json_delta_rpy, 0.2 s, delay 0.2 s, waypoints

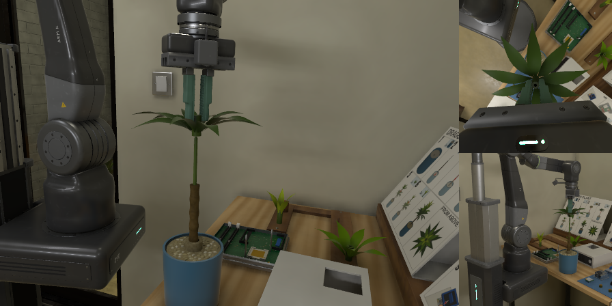R 345 -132 356, 0 0 -100, 88 48 0, 14. Base. Camera 437 -665 407, -6 98 -21, 100 7 5

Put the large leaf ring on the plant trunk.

{"arm": {"position": {"x": 0.2, "y": -0.6, "z": -58.8}, "rotation": {"roll": 0.0, "pitch": -0.1, "yaw": 0.0}, "grip": 0.00}, "base": {"forward": 0.2, "left": 0.1, "turn_left": 0.0}}
